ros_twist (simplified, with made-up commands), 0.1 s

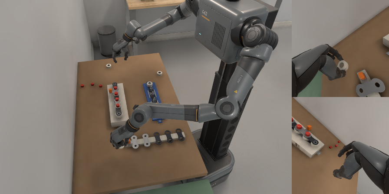R 439 -441 153, -1 -1 -100, 99 -17 0, 31, tips 17 14 123, 26 78 125, 6 44 75, -13 40 66. L 660 114 75, 1 0 -100, -99 16 -1, 16, tips 15 -24 123, 26 -69 125, 6 -44 69, -13 -40 61. Base. Camera 821 763 1012, -30 -66 -69, -90 43 -2

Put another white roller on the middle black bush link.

right_twist: {linear: {x: 0.000, y: 0.000, z: 0.000}, angular: {x: 0.00, y: 0.00, z: 0.00}}
right_gripper: {position: 0.031}
right_thumb: {thumb_x: 0.000, thumb_y: 0.000, thumb_z: 0.000}
right_index: {index_x: 0.000, index_y: 0.000, index_z: 0.000}
right_middle: {middle_x: 0.000, middle_y: 0.000, middle_z: 0.000}
right_ring: {ring_x: 0.000, ring_y: 0.000, ring_z: 0.000}
left_twist: {linear: {x: -0.194, y: -0.138, z: 0.028}, angular: {x: 0.00, y: 0.00, z: 0.00}}
left_gripper: {position: 0.001}
left_thumb: {thumb_x: 0.000, thumb_y: 0.000, thumb_z: 0.000}
left_index: {index_x: 0.000, index_y: 0.000, index_z: 0.000}
left_middle: {middle_x: 0.000, middle_y: 0.000, middle_z: 0.000}
left_ring: {ring_x: 0.000, ring_y: 0.000, ring_z: 0.000}
cmd_vel: {linear: {x: 0.000, y: 0.000}, angular: {z: 0.00}}
